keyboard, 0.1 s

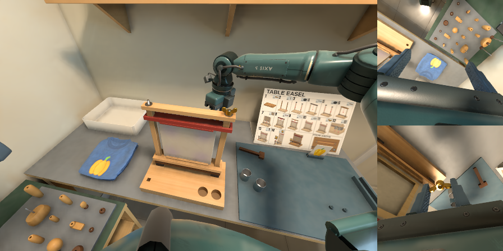R 112 351 442, 0 100 0, 74 0 67, 41. L -340 167 122, 0 100 0, -99 0 -17, 110. Base. Camera 607, 0 66 75, 100 0 0

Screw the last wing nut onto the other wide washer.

R> a18 r15 w1 q4 x10
